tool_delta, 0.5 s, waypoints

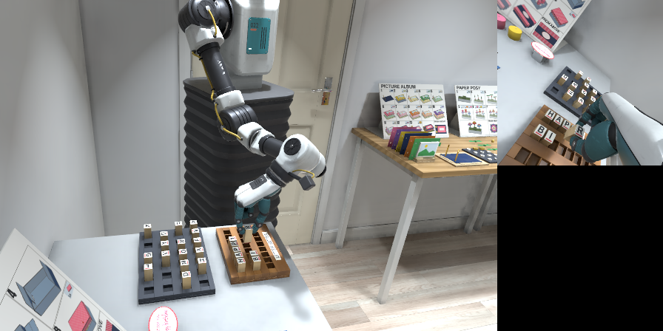R 35 494 723, -5 100 -1, -96 -5 -26, 5, tips 15 33 124, 16 61 125, 7 45 63, -10 42 56, -22 42 51. Base. Camera 578, 3 41 91, 100 -7 0

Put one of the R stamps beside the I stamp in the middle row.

R508488527501501500495t501511497i502489497m500500500r500500501l500500500 B500500500
